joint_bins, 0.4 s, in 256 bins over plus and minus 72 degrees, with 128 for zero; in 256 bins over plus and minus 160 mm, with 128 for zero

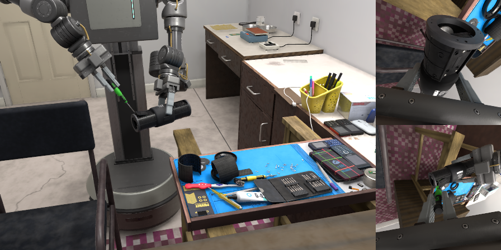R joints 108 21 -118 99 -30 8 -33, 582 -19 240, 18 55 -82, -49 77 41, 16. L joints 19 -2 -22 114 49 -93 -100, 573 142 122, 60 -22 -77, 79 31 53, 69. Torso joints 694. Camera 1620 47 611, -88 15 -46, 18 98 -3

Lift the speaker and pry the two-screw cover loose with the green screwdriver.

133 117 128 119 116 137 137 0 128 128 128 128 128 128 128 115 128
